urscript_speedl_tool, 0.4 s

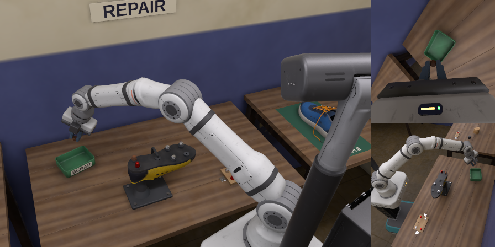R -363 880 988, -33 93 18, 91 36 -21, 15. Base. Camera 1057, 4 63 78, 100 -6 0

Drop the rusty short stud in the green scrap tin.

speedl(in_tool([-0.024, 0.005, 0.193, 0.00, -0.01, 0.00]), a=5)
rq_move(255)
set_base([0.000, 0.000, 0.000])
